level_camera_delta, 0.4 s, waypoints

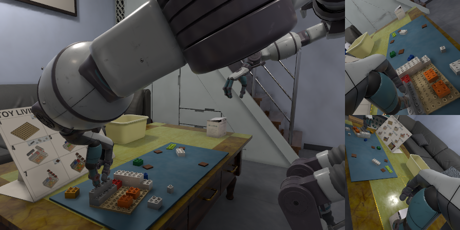R 379 93 1341, 0 100 0, -98 0 -20, 50, tips 22 23 153, 30 93 155, 6 93 154. L -211 292 626, 0 100 1, -29 1 -96, 3, tips 22 -41 153, 24 -75 155, 9 -54 93. Camera 369, 0 16 99, 100 -1 0

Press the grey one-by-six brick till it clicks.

R499500500500500500499t500500500i500500500m500500500 L503519500500500500501t500500501i500499500m500500500
